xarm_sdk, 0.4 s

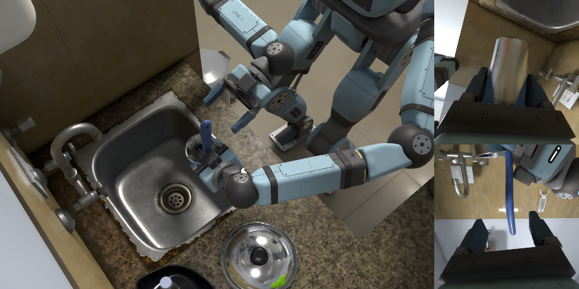R 688 210 1286, 97 7 -25, -12 97 -20, 75. L 740 192 1140, -6 -92 -39, 98 2 -21, 64. Camera 1014 677 2151, -27 -42 -87, -79 61 -5
right.set_servo_cartesian([688.3, 210.5, 1285.5, -141.4, 71.5, -135.9])
right.set_gripper_position(678)
left.set_servo_cartesian([739.6, 191.8, 1139.9, -152.3, 63.5, 116.6])
left.set_gripper_position(582)

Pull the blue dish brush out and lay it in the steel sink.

right.set_servo_cartesian([687.6, 210.4, 1246.5, -141.8, 71.6, -136.3])
left.set_servo_cartesian([739.6, 191.8, 1101.5, -152.3, 63.5, 116.6])
left.set_gripper_position(491)
